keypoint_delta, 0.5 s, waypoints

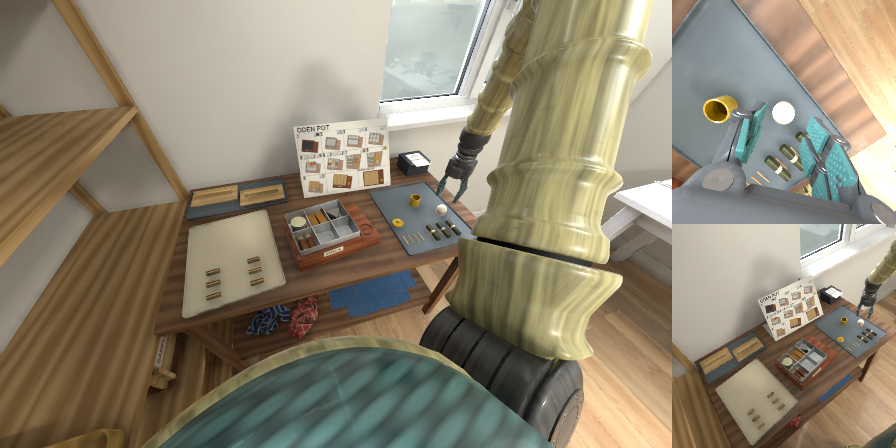R 442 544 698, 1 100 1, 75 0 -66, 54. Head -33 46. Camera 652, 0 72 70, 100 0 0

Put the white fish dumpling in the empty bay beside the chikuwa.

R500572499499499499498499498 E501500
